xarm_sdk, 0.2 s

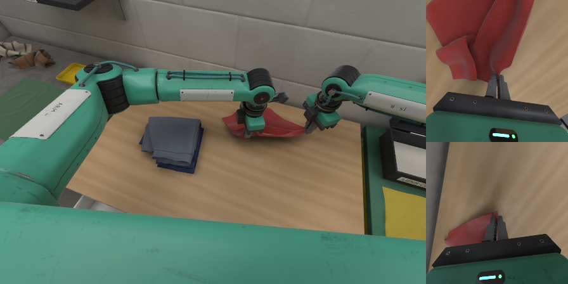R 570 -291 869, 1 0 -100, -93 -36 -1, 4. L 532 -77 873, 1 0 -100, -97 -22 -1, 5. Base. Head 5 57. Camera 126 4 1438, 54 5 -84, 9 -100 0
right.set_servo_cartesian([570.5, -291.2, 869.3, -179.3, 0.0, -68.7])
right.set_gripper_position(34)
left.set_servo_cartesian([532.4, -76.8, 873.4, -179.4, 0.2, -77.2])
left.set_gripper_position(36)
base.move(0.0, 0.0, 0.0)
head.move(5.0, 57.0)

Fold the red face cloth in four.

right.set_servo_cartesian([564.1, -292.9, 899.3, -179.3, 0.1, -74.4])
right.set_gripper_position(0)
left.set_servo_cartesian([535.3, -76.7, 903.7, -179.5, 0.1, -80.4])
left.set_gripper_position(0)
base.move(0.2, 0.0, 0.0)
